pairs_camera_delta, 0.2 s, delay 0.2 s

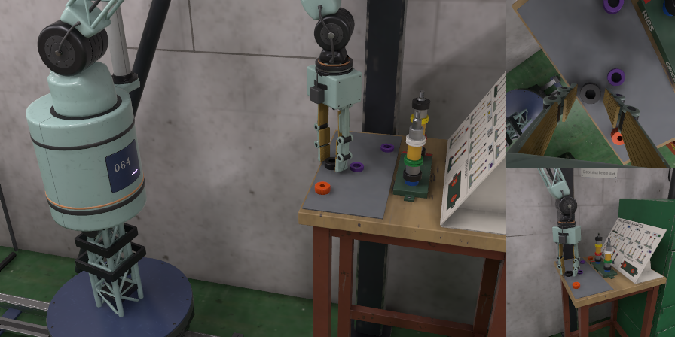R 206 -30 1577, 5 87 49, 53 40 -75, 59. Base. Camera 1653, -5 -87 -49

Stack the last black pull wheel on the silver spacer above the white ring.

position x=+0 y=+0 z=+0 rotation rx=+0.0 ry=+0.1 rz=-0.1 grip=-22
